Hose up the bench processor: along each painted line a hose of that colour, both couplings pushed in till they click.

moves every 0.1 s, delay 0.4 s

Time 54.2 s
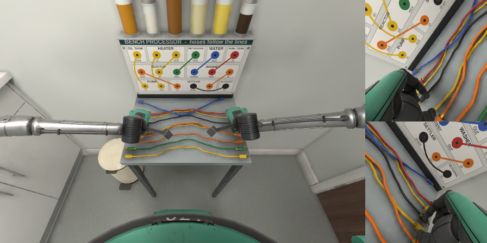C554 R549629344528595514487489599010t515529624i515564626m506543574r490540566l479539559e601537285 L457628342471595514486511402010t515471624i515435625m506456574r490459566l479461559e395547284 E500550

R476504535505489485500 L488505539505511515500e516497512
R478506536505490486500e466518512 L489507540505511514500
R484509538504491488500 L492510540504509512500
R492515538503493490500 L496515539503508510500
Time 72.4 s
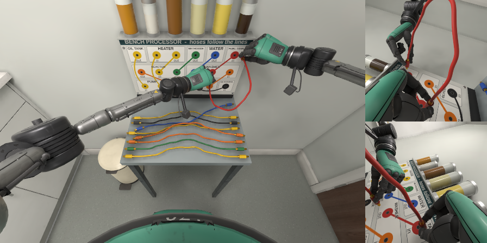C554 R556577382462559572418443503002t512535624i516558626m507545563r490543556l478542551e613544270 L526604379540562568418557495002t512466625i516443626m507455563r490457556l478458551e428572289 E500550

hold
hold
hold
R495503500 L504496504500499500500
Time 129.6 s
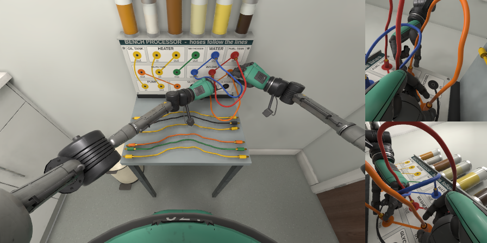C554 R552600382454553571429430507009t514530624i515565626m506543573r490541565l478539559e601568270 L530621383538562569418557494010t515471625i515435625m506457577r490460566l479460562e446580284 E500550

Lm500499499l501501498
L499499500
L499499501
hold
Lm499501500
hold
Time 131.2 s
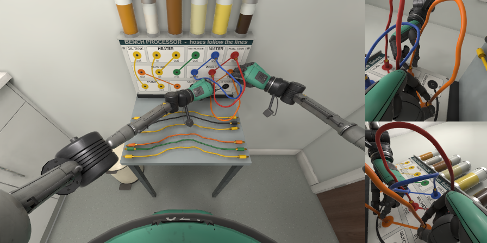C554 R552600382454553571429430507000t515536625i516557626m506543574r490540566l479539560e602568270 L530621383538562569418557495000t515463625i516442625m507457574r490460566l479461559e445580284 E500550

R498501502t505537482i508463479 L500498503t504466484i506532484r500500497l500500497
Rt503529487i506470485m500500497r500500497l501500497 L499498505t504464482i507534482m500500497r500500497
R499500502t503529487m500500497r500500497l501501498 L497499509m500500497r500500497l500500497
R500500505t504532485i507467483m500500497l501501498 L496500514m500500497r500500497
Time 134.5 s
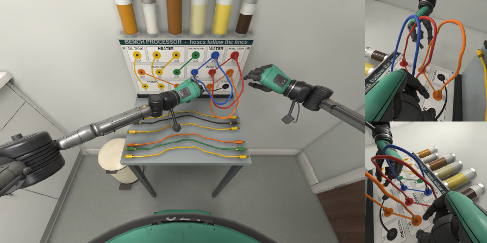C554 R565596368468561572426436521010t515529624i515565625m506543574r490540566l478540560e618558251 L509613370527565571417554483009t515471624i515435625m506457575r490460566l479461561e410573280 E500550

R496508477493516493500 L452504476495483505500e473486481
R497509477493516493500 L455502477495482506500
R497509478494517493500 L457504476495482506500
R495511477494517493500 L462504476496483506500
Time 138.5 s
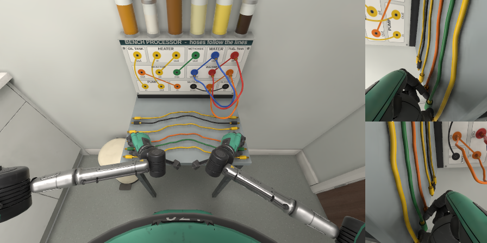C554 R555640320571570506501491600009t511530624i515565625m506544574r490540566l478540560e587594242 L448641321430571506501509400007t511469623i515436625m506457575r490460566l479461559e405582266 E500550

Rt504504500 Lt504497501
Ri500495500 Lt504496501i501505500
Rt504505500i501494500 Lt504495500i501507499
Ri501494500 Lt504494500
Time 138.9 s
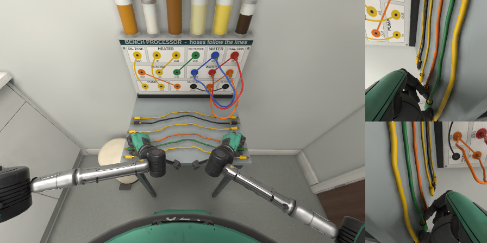C554 R555640320571570506501491600009t511530624i515564625m506544574r490540566l478540560e587594242 L448640321430571506501509400007t511469624i515436625m506457575r490460566l479461559e405582266 E500550

Rt503504500i501493499 Lt504493500i501507500
Rt503500500i501493499 Lt504494498i501506498m500500499
Rt504508498i502488496m500500499r500500499l501500499 Lt505486495i503515495m500500497r500499498l500500498
Rt505517494i504479492m500500497r500500497l501500497 Lt506478491i504523490r500500497l501500497
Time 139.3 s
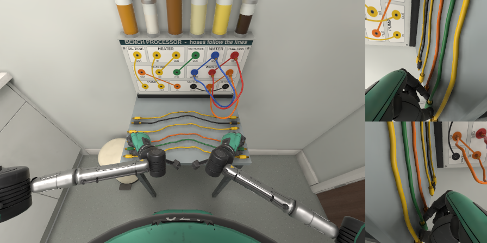C554 R555640320571570506501491600004t512534624i515561626m506544574r490540566l478540560e587594242 L448640321430571506501510400003t511466625i516439626m506457575r490460566l479461559e405582266 E500550

Rt505524491i505473488 Lt506476490i505526488m500500497r500500497
Ri505475489m500500497r500500497 Li505526488m500500497r500500497l501499497
Ri504474489m500500497r500500497l500500498 Lt505477491m500500497r500500497
Rm500500497l500500498 Li505525489m500500497r500500497l500500498
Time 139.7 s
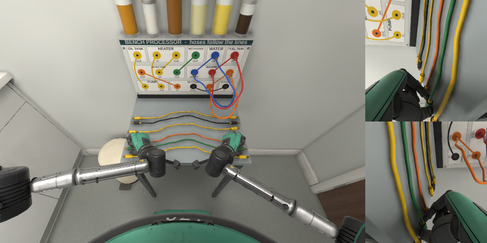C554 R555640320571570506501490600002t512535624i516559626m506544574r490540565l479540559e587594242 L448640321430571506501510401000t512464624i516440626m506457573r490460565l478461558e405582266 E500550

Rm500500497r500500497l501501498 Lm500500497r500500497l500500498
Rm500500497r500500497l501501498
R500504499i504476489m500500497l500501498 L499503499t505478491m500500497r500499497l500499498
R500500499t505520493i503477490m500500497r500501498l500500498 L499499499t505479492i504523490m500500497l500499498
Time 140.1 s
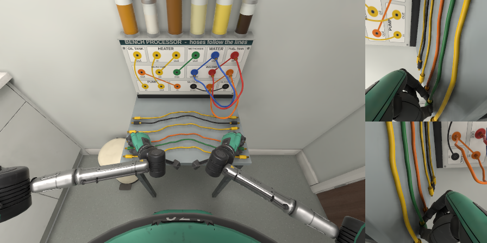C554 R555640320571570506501490600000t512536624i516558626m506544570r490540561l479540556e587594242 L448640321430571506501510401000t512463624i516441626m506456570r490460561l479460555e405582266 E500550

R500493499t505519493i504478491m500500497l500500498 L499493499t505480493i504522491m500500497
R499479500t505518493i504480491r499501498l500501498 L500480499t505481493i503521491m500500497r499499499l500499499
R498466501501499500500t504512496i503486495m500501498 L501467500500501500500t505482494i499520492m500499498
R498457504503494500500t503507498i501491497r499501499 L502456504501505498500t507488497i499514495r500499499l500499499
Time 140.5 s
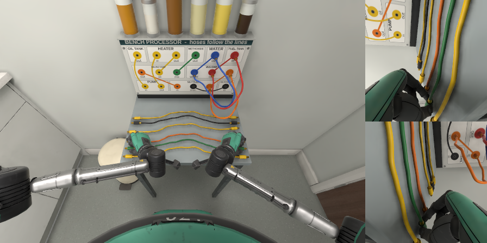C554 R555640320571570506501490600000t512536624i516558626m507544566r491540558l479541553e587594241 L447640321430571506501510401000t512463624i516441626m506456567r490459558l479460553e405582266 E500550

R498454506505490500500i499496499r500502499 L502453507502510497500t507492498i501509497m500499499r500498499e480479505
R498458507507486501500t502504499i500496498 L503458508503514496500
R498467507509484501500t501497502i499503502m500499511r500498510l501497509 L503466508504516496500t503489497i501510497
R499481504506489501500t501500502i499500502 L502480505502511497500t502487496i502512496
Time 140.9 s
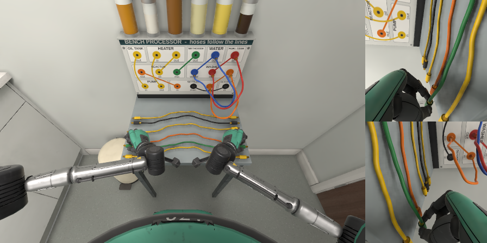C554 R555631320571570507500490600000t514541622i519550624m507545563r490541556l478542551e590592242 L448631321430571507500510400000t510463624i516442626m506456563r490458557l478459551e401579266 E500550

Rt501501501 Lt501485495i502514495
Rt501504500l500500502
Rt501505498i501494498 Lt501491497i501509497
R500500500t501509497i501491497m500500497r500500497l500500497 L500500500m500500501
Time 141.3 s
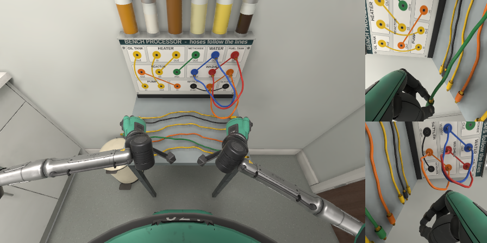C554 R553615323567569528480480596000t514539624i517553625m507544568r490541561l479539555e598586241 L449615324437574523482515403001t514465625i516441626m506455562r490457556l478458551e393571266 E500550

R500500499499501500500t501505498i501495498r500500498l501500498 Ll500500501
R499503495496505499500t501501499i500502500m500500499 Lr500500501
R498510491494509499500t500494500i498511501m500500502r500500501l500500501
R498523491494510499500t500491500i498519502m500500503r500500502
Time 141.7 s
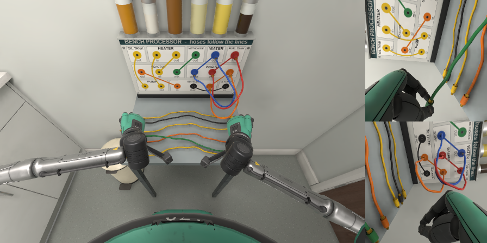C554 R553614323566569529479479596000t515539624i517550625m507544573r490540565l479539559e599586241 L449615325437574524480514403001t513465625i516441626m506455562r490457556l478458551e393571266 E500550

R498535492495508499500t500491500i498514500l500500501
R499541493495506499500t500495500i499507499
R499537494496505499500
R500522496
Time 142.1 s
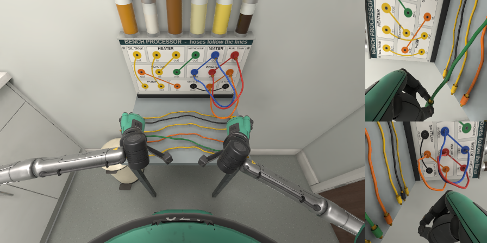C554 R553618320569570518489486598002t515534624i516558626m507544573r490540565l479539559e594590241 L449615325437574524480514403001t513465624i516441626m506455563r490457557l478458551e393571266 E500550

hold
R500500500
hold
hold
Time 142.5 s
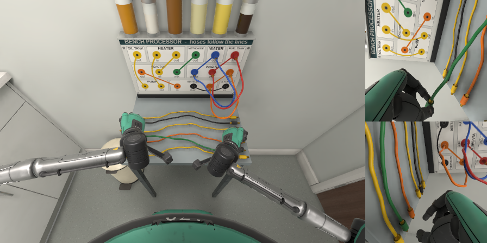C554 R553632318571570509496491600010t515529624i515564625m507544574r490540566l479539559e589593240 L449615325437574524480514403001t513465624i516441626m506455563r490457557l478458552e393571266 E500550

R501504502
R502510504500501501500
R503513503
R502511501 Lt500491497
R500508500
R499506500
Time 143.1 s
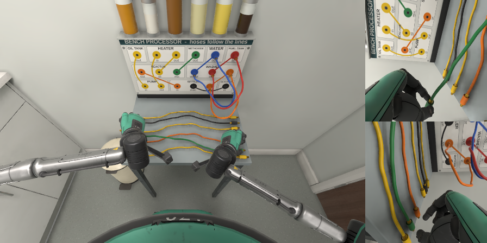C554 R553634318571570510495491599010t515529624i515564625m507544574r490540566l479539559e588593240 L449615325437574524480514403001t513465624i516441626m506455563r490457557l478458552e393571266 E500550

R500506499
R500505499
R500505499
R500506500
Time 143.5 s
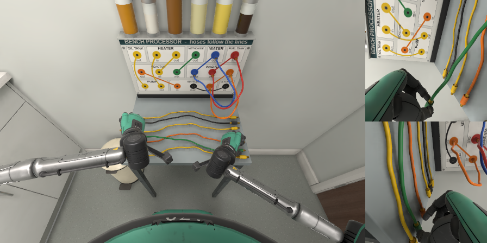C554 R554638319570571509496491600010t515529624i515564625m507544574r490540566l479539559e588594239 L449615325437574524480514403001t512465624i516441626m506455563r490457557l478458552e393571266 E500550

Rt502500500e502499502
R501504500
Rt506499501
Rt507499501
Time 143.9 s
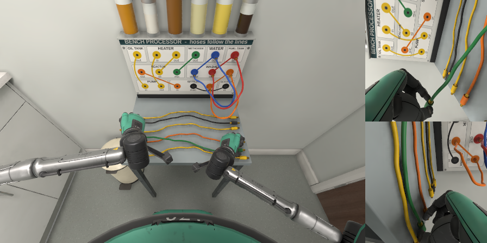C554 R554640319570571509497491600010t513530624i515564625m507544574r490540566l479539559e587594239 L449615325437574524480514403001t511465624i516441626m506455563r490457557l478458552e393571266 E500550

Rt508499501
Rt506503501i501497501
Rt505504500i501496500
Rt504505500i500495500
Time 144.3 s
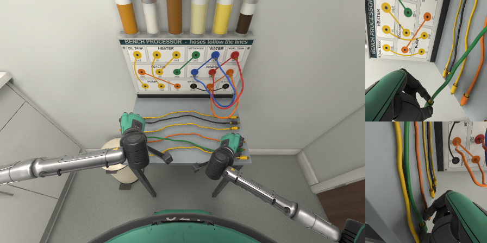C554 R553640319570570509497491600009t511530624i515564625m507544574r490540566l479539559e588594240 L449615325437574524480514403001t511465624i516441626m506455563r490457557l478458552e393571266 E500550

Rt504506500i501492500
hold
Rt503505500i501491499
Rt503502499i501490498
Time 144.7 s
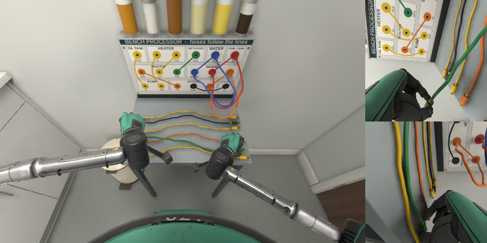C554 R553640319570570509496491600008t511531624i515564626m507544574r490540566l479539559e588594240 L449615325438574524480515403001t511465624i516441626m506455563r490457557l478458552e393571266 E500550

Rt504511497i503484495m500500499r500500499l500501499
Rt505520493i504476490m500500497r500500497l501501498
Rt505525490i505472487l501500497
Ri503472487m500500497r500500497l501501497
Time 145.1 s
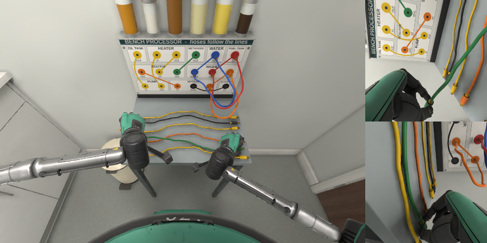C554 R553640319570570509496490599003t512534625i515560627m507544574r490540566l479539559e588594240 L449615325438574524480514403001t511465624i516441626m506455563r490457557l478458552e393571266 E500550

Rm500500497r500500497 Lt503491498
Rt508523491m500500497r500500497l500500498
Rm500500497r500500497l500500498
hold
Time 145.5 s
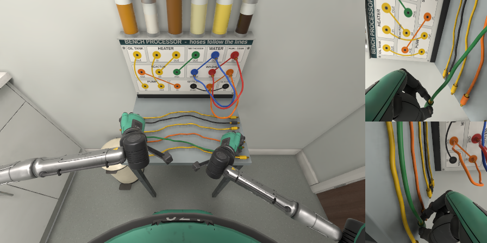C554 R554639320571570510497489599000t511537623i520557627m507544571r490540563l479539557e588594240 L449614325437574524480515403001t511465624i516441626m506455563r490457557l478458552e393571266 E500550

Rm500500497r500501497l500501498
hold
hold
R502500499t506524490m500500497r500501499l500501498
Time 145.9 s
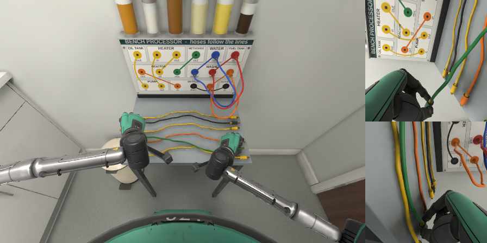C554 R553640319570570510496490599000t510536624i516557626m507544568r490540560l479540554e588594240 L449615325438574524480514403001t512465624i516441626m506455563r490457557l478458552e393571266 E500550

R502493499t506522492i505474489
R501480499t505521492i504475489m500501498r500501499 L502499500
R499466501501499500500t505514496i503482493m500501499r500501499 L502499500500501500500
R497457504504495499500t504509498i502488496 L502499501501505498500
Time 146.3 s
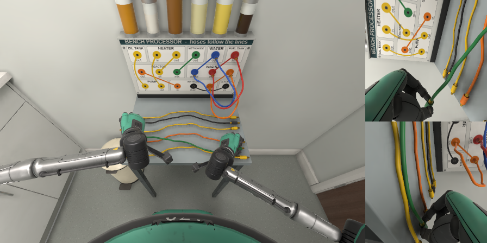C554 R553639319570570510496490599000t510536624i516557626m507544565r490541557l478541552e588594240 L449615325438574524480514403001t512465624i516441626m506455563r490457557l478458552e393571266 E500550

R497454507508490498500t504508498r499502499 L502499503502509497500
R498460508511486498500t504510497i501489496 L502496503503512496500
R498468508512485499500t503511497i501488496e526481499 L502493502503513496500
R497476506512484500500t503513496i502487495 L502491501504513496500
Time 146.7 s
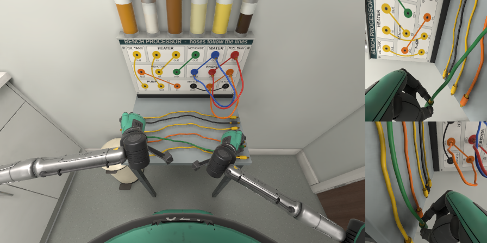C554 R553630319570571511495490599001t509535624i517557626m507545563r490542556l478542551e590592240 L450614325438574524479514403001t512465624i516441626m506455563r490457557l478458552e392570266 E500550

R497479505513484500500t503510497i501489496 L503490502504513496500
R496482504513484501500t503511497 L504489502503514496500
R495482505513484502500t503510498r500500501l500500501 L505488503503514495500
R494481506512483503500m500500501 L507489504503513495500
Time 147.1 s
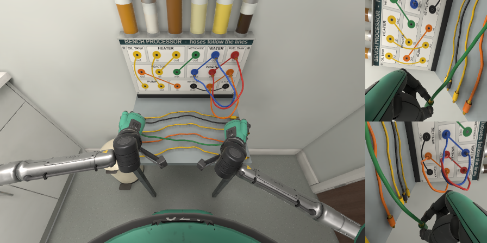C554 R552615323567566534477476594002t509534624i516557626m507545563r490543556l478542551e600586240 L451613326447576537465520408001t512465624i516441626m506455563r490457557l478458552e386565261 E500550

R493479506512483503500 L508491505504513496500
R492477507512483504500i502490497l501500500 L510492506504513496500
R489475508512484504500 L512493507503514496500t502490497i501510497
R487472509511483505500 L514494509503514495500i501509497
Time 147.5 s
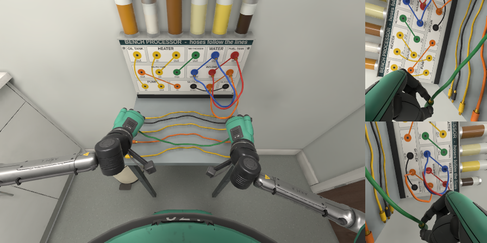C554 R549607326556559559457460581002t509534624i516556626m507545563r490543556l478542551e609577237 L453608328459577549450526418001t512465624i516441626m506455563r490457557l478458552e380558257 E500550

R485469510510483505500 L515495510503514495500
R485467511510482506500t504512496i501489496 L516496511504513495500t503488497i502512496r500500499
R484467512510482506500t504511497i501490497 L517496512504514496500t503490497i502510497
R484468513509482506500i501489496 L518496512504515495500i502509497
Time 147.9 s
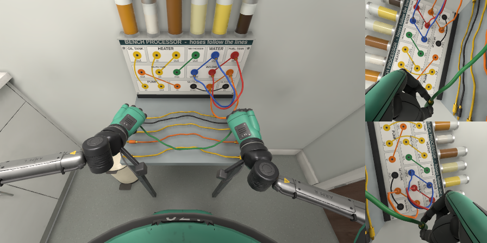C554 R544596330534549580442444559002t509534625i517556626m507545564r490543557l478542551e615568237 L459605331476576560436534431001t511465624i516441626m506455563r490457557l478458552e378555255 E500550

R483470514508482506500i501490496 L518496513503515495500
R482472516507481506500 L519497515503515495500t503488497i501511496
R481475517506481506500i502490497 L520497516504515495500t503486496i501513496
R480479519502481504500t504512497e496502515 L520497518504516495500t504484495i502514495l501500499
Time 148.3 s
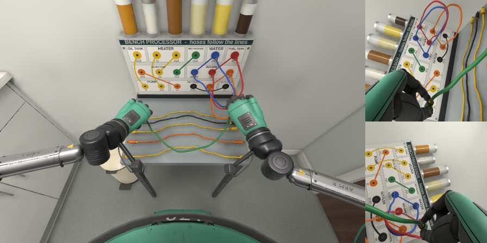C554 R537585334512541590435434538002t509534624i516556626m507545564r490543557l478542551e619561238 L465604335490574567427540445001t511465624i516442626m506455563r490457556l478458551e378554255 E500550

R478483521499481502500t504511497e494505519 L520498519504516495500t505483494i503516494m500500499
R479488524495482498500t504513496i501489496m500500499 L520499522504515495500t505481494i503518493
R480493527491483495500t505515496i502487495r500500499 L519501524503514495500i502517493
R482495530489485492500t505516495i502485494e488500534 L517502527503513496500
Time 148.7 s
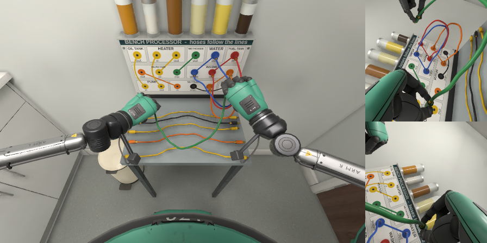C554 R529574340486533593434427515002t509534624i516556626m507545564r490543557l478542551e619561242 L474602342509571570420548463001t511465624i516442626m506455563r490457556l478458551e380556258 E500550

R484498533489487490500t505518495i502484494e487495540 L514503530503511496500t505481493
R489502540491490491500t505520493i502483493e480503539 L509506535502508497500
R493507546493493493500i503482492e471514536 L505509540502506498500
R497510550495495495500t506519494 L502509543501504499500
